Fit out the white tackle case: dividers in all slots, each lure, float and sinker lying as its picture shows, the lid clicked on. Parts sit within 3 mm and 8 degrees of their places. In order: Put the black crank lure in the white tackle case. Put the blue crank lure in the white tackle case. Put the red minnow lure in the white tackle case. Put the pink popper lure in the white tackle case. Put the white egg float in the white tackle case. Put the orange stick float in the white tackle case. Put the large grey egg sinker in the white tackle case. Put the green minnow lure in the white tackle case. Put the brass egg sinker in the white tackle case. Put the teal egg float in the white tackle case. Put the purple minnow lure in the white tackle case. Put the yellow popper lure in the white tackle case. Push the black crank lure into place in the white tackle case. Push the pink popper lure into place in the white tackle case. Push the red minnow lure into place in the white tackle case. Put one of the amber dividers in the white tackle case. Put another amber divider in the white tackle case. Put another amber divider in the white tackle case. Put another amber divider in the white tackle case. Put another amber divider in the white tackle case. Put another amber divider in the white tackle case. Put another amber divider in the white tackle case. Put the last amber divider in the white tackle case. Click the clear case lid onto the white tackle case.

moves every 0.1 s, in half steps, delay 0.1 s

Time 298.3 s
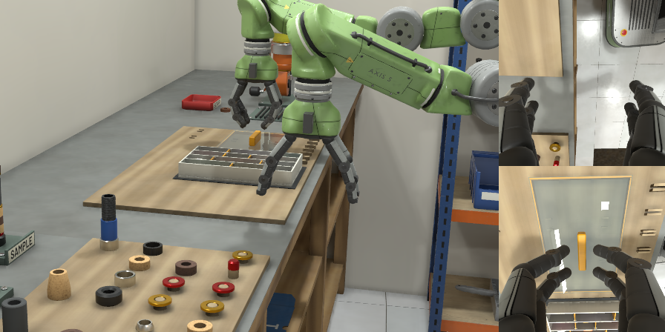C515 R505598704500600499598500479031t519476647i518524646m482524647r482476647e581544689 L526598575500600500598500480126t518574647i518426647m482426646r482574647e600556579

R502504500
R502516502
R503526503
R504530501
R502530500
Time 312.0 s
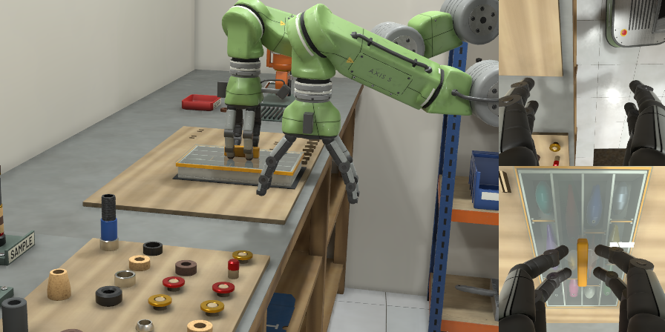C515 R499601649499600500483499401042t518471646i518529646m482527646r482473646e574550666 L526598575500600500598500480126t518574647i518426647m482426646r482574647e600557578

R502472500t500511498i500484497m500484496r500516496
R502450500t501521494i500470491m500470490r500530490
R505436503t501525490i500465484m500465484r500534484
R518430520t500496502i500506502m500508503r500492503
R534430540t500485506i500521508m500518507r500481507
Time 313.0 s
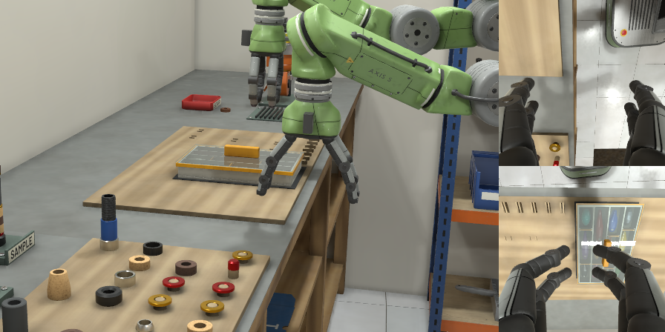C515 R513574667498600499483499401032t519476646i518524647m482523647r482476647e586540674 L526598575500600500598500480126t518574647i518426647m482426646r482574647e600556579

R524484530
R513494515
R505498505
hold
hold
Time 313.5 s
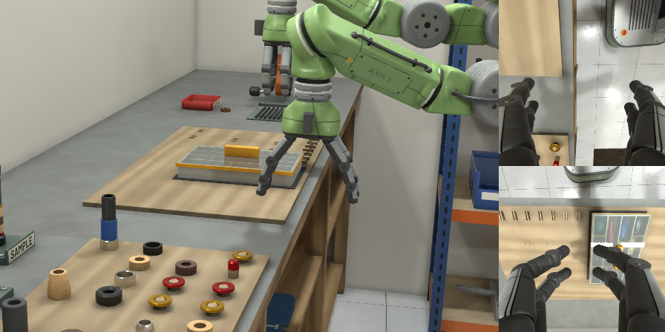C515 R516572671499600500483499401032t519476646i518524647m482524647r482476647e588538676 L526598575500600500598500480126t518574647i518426647m482426646r482574647e600556579

hold
hold
hold
hold
hold
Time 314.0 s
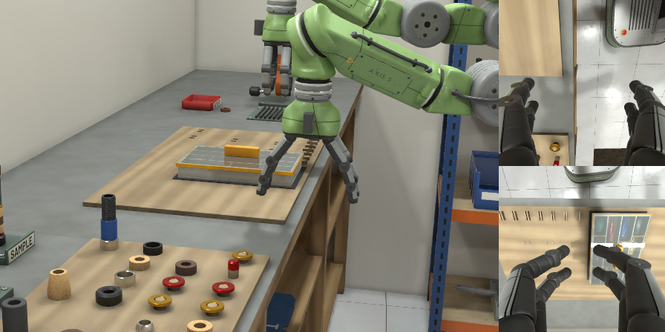C515 R516572671499600500483499401032t519476646i518524647m482524647r482476647e588538675 L526598575500600500598500480126t518574647i518426647m482426646r482574647e600557579

hold
hold
hold
hold
hold
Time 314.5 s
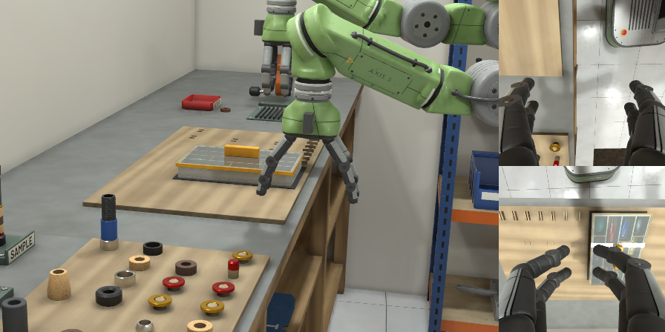C515 R516572671499600500483499401032t519476646i518524647m482524647r482476647e588538675 L526598575500600500598500480126t518574647i518426647m482426646r482574647e600557579

done
